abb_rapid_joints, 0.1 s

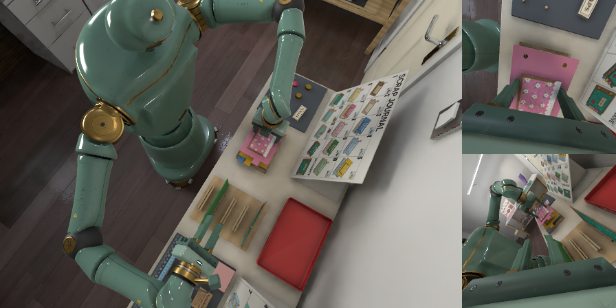R joints 78 68 -48 82 -68 109 110, 520 -315 221, -5 94 -33, 77 -18 -62, 30. L joints 125 17 -110 96 -98 89 -43, 515 47 93, -1 0 -100, 100 0 -1, 75. Torso joints 187. Base. Camera 577 -313 920, -16 27 -95, 87 50 0
T_ROB_R: MoveAbsJ [78.0,68.1,-48.5,81.6,-67.7,109.0,110.1], vmax, fine, tool0;
T_ROB_R: g_MoveTo 30.4;
T_ROB_L: MoveAbsJ [125.4,17.2,-110.2,96.5,-98.3,88.9,-42.7], vmax, fine, tool0;
T_ROB_L: g_MoveTo 75.1;
Set_torso [186.5];
Set_base [0.0,0.0,0.0];

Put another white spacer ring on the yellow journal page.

T_ROB_L: MoveAbsJ [125.1,16.6,-110.6,95.9,-98.4,89.0,-43.4], vmax, fine, tool0;
T_ROB_L: g_MoveTo 66.3;
Set_base [0.2,-0.1,0.0];
